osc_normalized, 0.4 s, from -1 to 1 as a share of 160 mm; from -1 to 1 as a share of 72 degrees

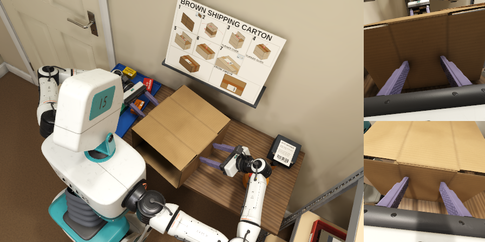R 412 -252 159, 3 79 -61, 100 -5 -1, 80. L 432 74 106, -5 -98 -19, -100 6 0, 80. Base. Camera -166 -428 1293, 46 27 -84, 62 -78 9

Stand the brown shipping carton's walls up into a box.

[0.005, 0.004, -0.163, 0.381, -0.021, -0.007, -0.25, -0.002, -0.053, 0.038, -0.110, 0.007, 0.000, -0.25, 0.000, 0.000, 0.000]
